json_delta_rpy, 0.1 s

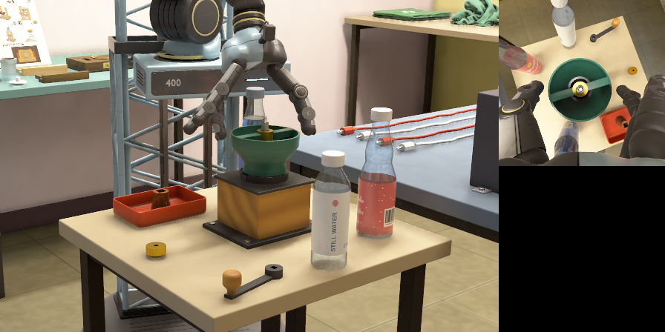R 695 -3 1001, 50 -1 -86, -1 -100 0, 137, tips 0 -83 176, 30 120 161, 0 77 178, -30 124 157. Camera 2004 -420 1318, -92 28 -27, 28 96 1

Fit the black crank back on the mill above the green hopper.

{"arm": {"position": {"x": 6.4, "y": -3.3, "z": 8.4}, "rotation": {"roll": -0.1, "pitch": 0.2, "yaw": -0.7}, "grip": 0.78, "thumb": {"thumb_x": 0.0, "thumb_y": 3.6, "thumb_z": 0.1}, "middle": {"middle_x": 0.0, "middle_y": -3.6, "middle_z": 0.0}}}
